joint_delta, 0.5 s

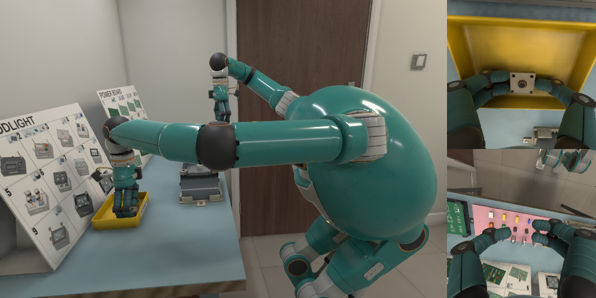R joints 151 97 -88 126 -59 98 138, 379 -260 169, 0 0 -100, -24 97 0, 30, tips 0 -24 129, 12 23 130, -12 23 130. L joints 119 44 -76 60 -87 90 -48, 659 125 3, 0 0 -100, 0 -100 0, 37, tips 0 29 129, 12 -26 130, -12 -26 130. Torso joints 315. Base. Camera 437 776 365, -6 -96 -28, -100 7 -3

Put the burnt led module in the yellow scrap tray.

R500500500500500500500501t500500499i500501500m500500500 L529504508492511533496504t500502500i500498501m500498501 B500500500
